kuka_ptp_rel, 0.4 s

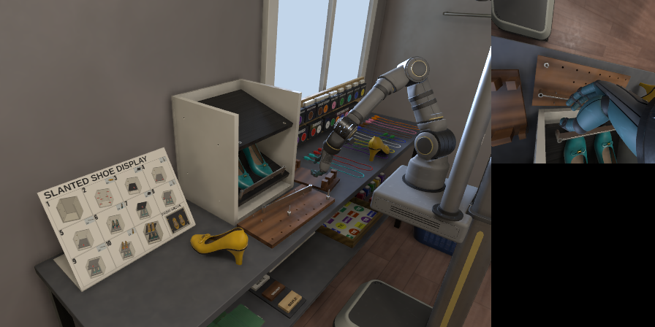R joints 22 28 72 125 -68 44 -45, 401 210 160, 76 -34 -56, -30 58 -76, 24, tips 12 21 104, 20 57 105, 5 57 105. Torso joints 573. Base. Camera -176 1289 773, 58 -68 -45, -75 -66 2

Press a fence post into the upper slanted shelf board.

PTP_REL {A1 8.37, A2 6.61, A3 2.88, A4 -1.54, A5 9.44, A6 -2.39, A7 -3.02}
GRIP(24.0)
